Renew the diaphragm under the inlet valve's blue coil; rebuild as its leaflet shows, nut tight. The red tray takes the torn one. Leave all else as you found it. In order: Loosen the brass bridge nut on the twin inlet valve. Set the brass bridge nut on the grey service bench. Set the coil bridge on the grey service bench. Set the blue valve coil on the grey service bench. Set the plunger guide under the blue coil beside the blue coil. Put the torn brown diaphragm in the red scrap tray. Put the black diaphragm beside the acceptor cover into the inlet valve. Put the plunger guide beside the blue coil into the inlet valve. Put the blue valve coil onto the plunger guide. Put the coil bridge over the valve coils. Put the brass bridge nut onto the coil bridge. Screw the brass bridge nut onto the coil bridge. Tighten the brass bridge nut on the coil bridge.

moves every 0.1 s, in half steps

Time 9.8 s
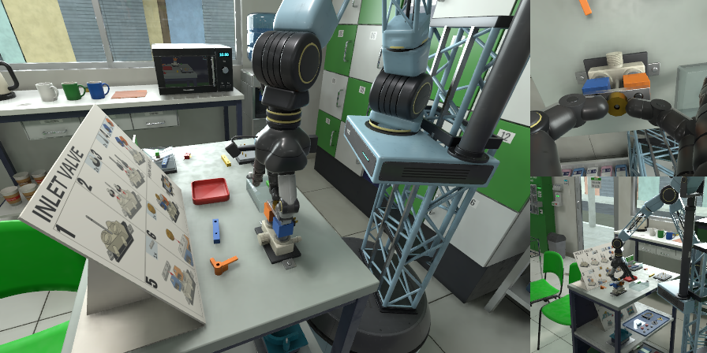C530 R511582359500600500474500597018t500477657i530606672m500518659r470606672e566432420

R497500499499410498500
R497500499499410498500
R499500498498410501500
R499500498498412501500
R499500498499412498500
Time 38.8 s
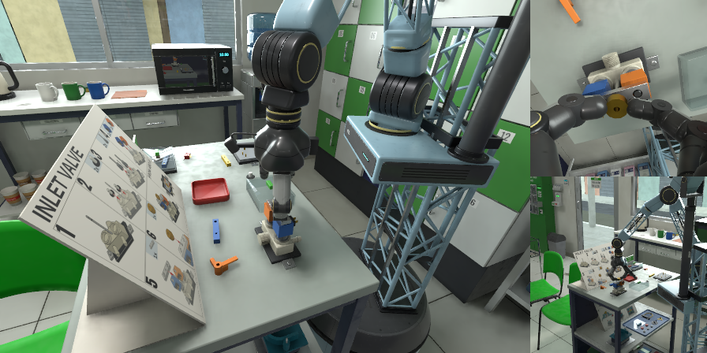C530 R511582359500600500492500600020t500476658i530616664m500519659r470617664e568432418

R498500501500410500500t500506498i500492505m500493498r500492506
R498500501500410500500i500492505m500492497r500492505
R500500500499410498500t500507497i500492505
R500500500499410498500i500492505r500497502
R500500500499412498500i500492504r500495503e476502523
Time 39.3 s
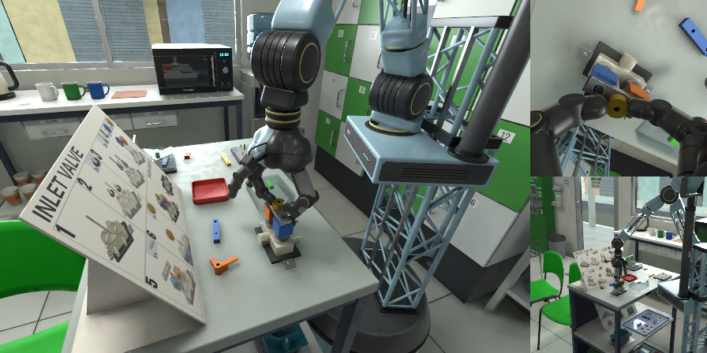C530 R511582358500600500419500559019t500476658i530604671m500518659r470606671e563432422

R500500500499412498500i500491504r500495503
R500500500497410499500i500493504r500497502
R500500500498410501500r500498501
R500500500500410500500
R500500500499410498500r500500499
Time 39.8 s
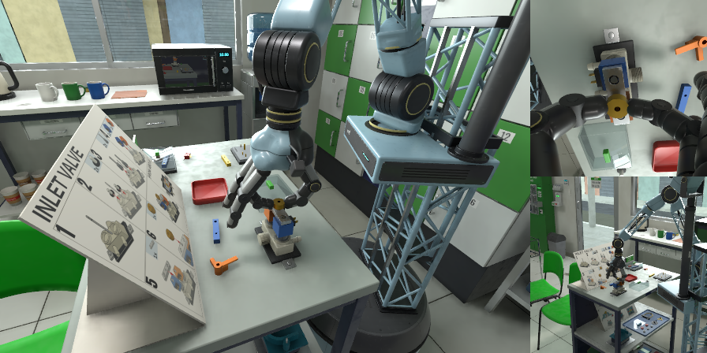C530 R511582358499600500401499485019t500476658i530596676m500519659r470602674e558433428

R500500500499410498500i500499500r500499500
R500500500500408500500r500498501
R502500499500408500500r500495502
R502500499499408498500e467510528
R502500499499406498500
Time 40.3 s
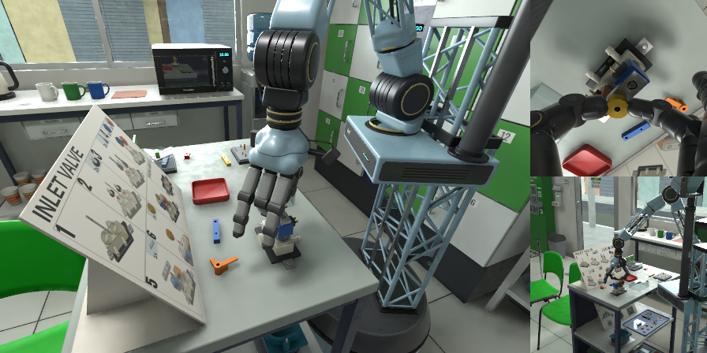C530 R511582358500600500448500414019t500476658i530594676m500519659r470598675e551435434

R502500499500406500500r500497501
R502500499500406500500
R502500499500406500500
R501500502500404500500
R503500501500402500500e457522535
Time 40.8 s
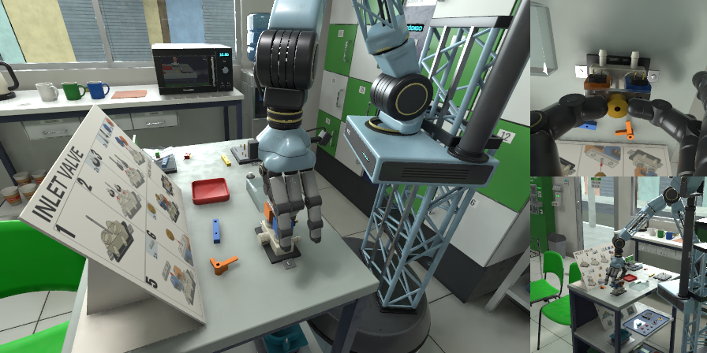C530 R512582358500600500536500407019t500477658i530594676m500519660r470595676e542439441

R501500502500402500500
R501500502500416500500
R502500499500454500500
R500500500500486500500
hold
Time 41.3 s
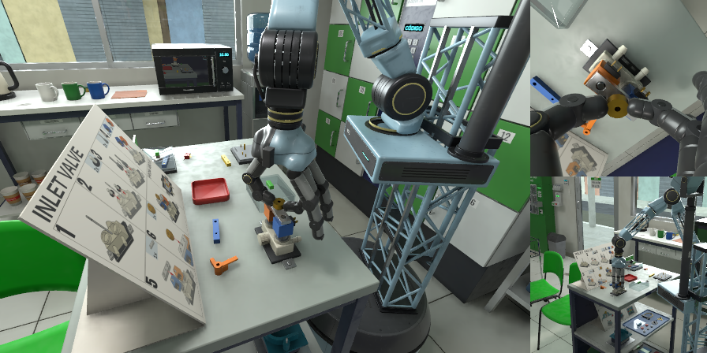C530 R512582358500600500587500451019t500477657i530594676m500519660r470594676e535443448

Rt500504498m500495498
Rt500503499i500502499m500497499r500502499
Ri500505498r500505498
R502498499i500506497r500506497
R502496499i500505497r500505498
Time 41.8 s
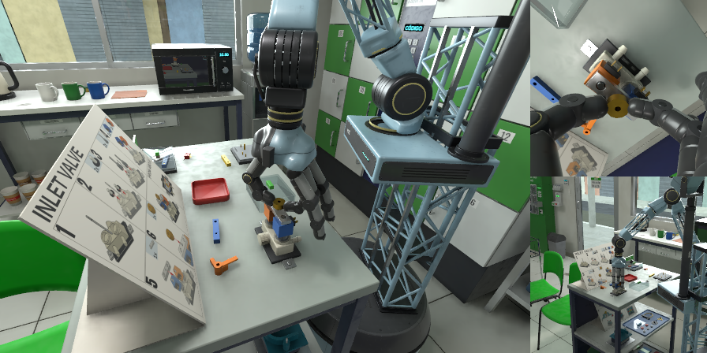C530 R512582358500600500587500451020t500476658i530598675m500520660r470598675e535443448

R502494499i500504498m500496498r500504498
R502492499i500501500m500494497r500501500
R500490500t500504498i500497502r500497501
R500490500t500503498i500498501m500496498r500498501
R500490500t500503499i500500499r500499500
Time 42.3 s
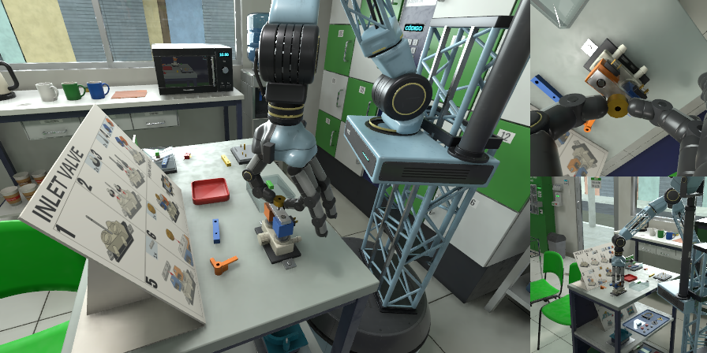C530 R512580358500600500587500451020t500476658i530600674m500519660r470600674e536442448

R500490500i500502499r500502499
R501490502i500503499r500503499
hold
R498498501
hold
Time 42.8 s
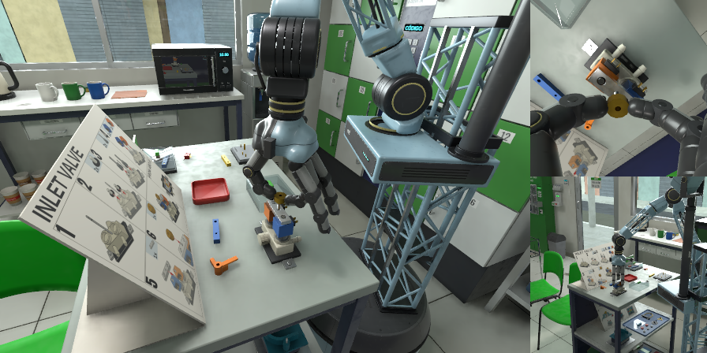C530 R512578358499600500587500451020t500477658i530602673m500520660r470602673e537442449

hold
R518498504499508498500
R538498508496516497500
R564500512495528498500m500495498
R584508515494538496500t500504498i500499500m500494498r500498500
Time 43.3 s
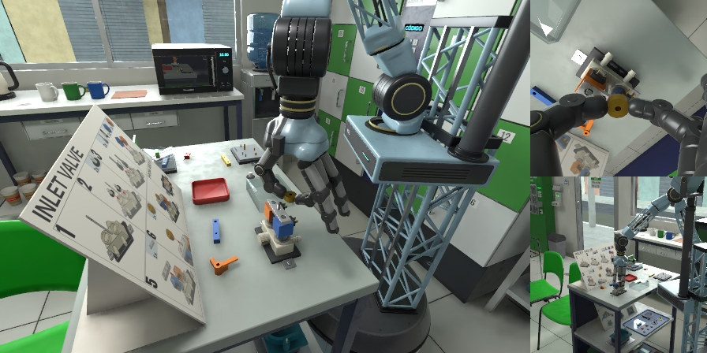C530 R520578359501600497580498440020t500477658i530602673m500520660r470602673e543438449

R590524515493542495500i500498501m500493497r500497501
R579542514492542493500t500505498i500497501m500492497r500496502
R550570510491542491500i500495502m500491496r500496502
R522590504493544490500t500506497r500496502
R505590502494538492500i500496502m500491496
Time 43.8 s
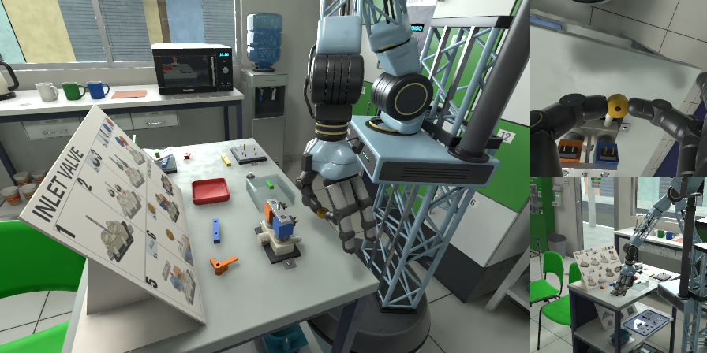C530 R536593362504599490549489414019t500477658i530597675m500519660r470597675e548436442

R501574502495530494500r500498501
R501548502496518497500
R499528503499508498500
R501512502
Rt500505498m500492496r500499500
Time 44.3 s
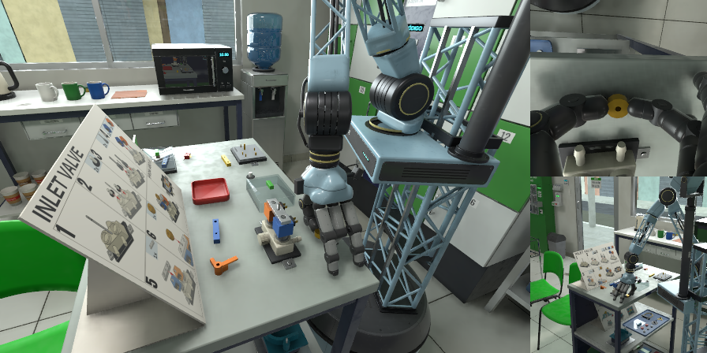C530 R537606362506599487534485407019t500477657i530595676m500519660r470595676e542441434

Rt500503499m500495498
Rt500502499i500502499m500496498r500502499
Ri500503499m500497499r500503499
Rt500501500i500501500m500498500r500501500
Rt500500499i500499501m500499500r500498501
Rt500499500m500500499
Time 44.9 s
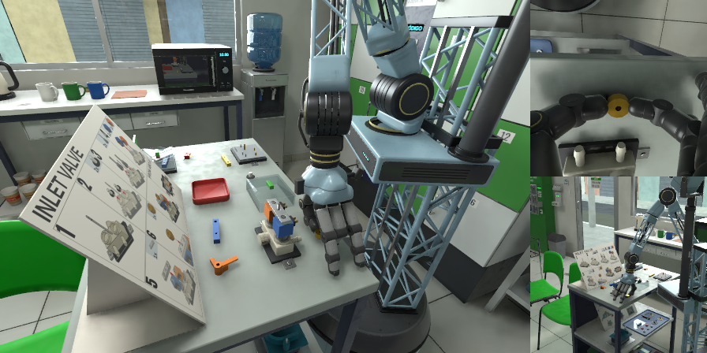C530 R537606362505599486535485407021t500476658i530597676m500520661r470596676e542441434

Rm500500499
Rt500499500i500499500m500501499
Rt500497500m500503500
Rt500494500i500510495m500507499r500510495
R500498500t500495500i500517491r500519490
